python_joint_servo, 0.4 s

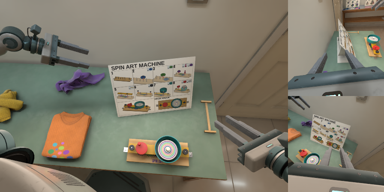R joints 79 84 -73 132 -78 41 -11, 520 -266 318, 48 67 -57, 82 -58 1, 34. L joints 117 95 -112 129 -74 42 -19, 512 352 304, 56 -60 -57, -73 -68 0, 76. Torso joints 632. Base. Camera 217 -143 832, 43 27 -86, 52 -86 -2
right.servo_j([1.384, 1.472, -1.272, 2.300, -1.358, 0.714, -0.191])
right.gripper.move(0.034)
left.servo_j([2.041, 1.653, -1.958, 2.248, -1.286, 0.726, -0.326])
left.gripper.move(0.076)
torso.move(0.632)
base.move(0.000, 0.000, 0.000)

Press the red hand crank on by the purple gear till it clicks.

right.servo_j([1.385, 1.472, -1.272, 2.300, -1.359, 0.714, -0.190])
left.servo_j([2.043, 1.680, -1.906, 2.217, -1.343, 0.763, -0.229])
